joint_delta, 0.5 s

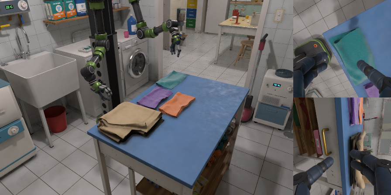R joints 65 -7 88 26 -70 -73, 395 -513 901, 92 1 -39, 39 3 92, 32, tips 0 -25 146, 12 24 147, -12 24 147. L joints -9 12 103 14 -78 159, 579 115 1053, 1 0 -100, 85 -53 0, 57, tips 0 38 145, 12 -36 147, -12 -36 147. Torso joints 780. Base. Camera 1364 -1400 1638, -51 70 -51, 82 57 -3

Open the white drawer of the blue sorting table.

R498503481502515495501i500500500m500500500 L501495490501513496501t500500500i500500500m500500500 T463
